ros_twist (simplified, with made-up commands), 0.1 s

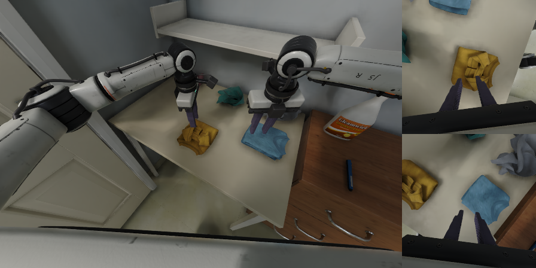R 472 -188 937, 12 -7 -99, 2 -100 7, 32. L 545 54 898, 8 -8 -99, -99 11 -9, 38. Base. Head 3 52. Camera 145 4 1309, 62 3 -78, 5 -100 0

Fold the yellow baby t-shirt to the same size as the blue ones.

right_twist: {linear: {x: 0.000, y: 0.000, z: 0.000}, angular: {x: 0.00, y: 0.00, z: 0.00}}
right_gripper: {position: 0.032}
left_twist: {linear: {x: 0.033, y: -0.027, z: -0.024}, angular: {x: 0.11, y: 0.07, z: -0.52}}
left_gripper: {position: 0.038}
cmd_vel: {linear: {x: 0.000, y: 0.000}, angular: {z: 0.00}}
head: {pan: 0.00, tilt: 0.00}
